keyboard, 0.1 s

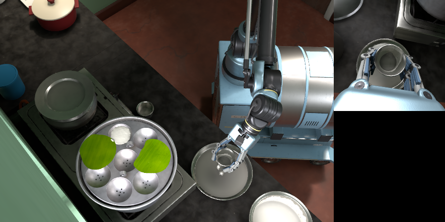R 179 1210 510, -49 77 -40, -63 0 77, 58. Camera 1317, -2 86 51, 100 2 0

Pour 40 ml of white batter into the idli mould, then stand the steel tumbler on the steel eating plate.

> f2 w1 x38
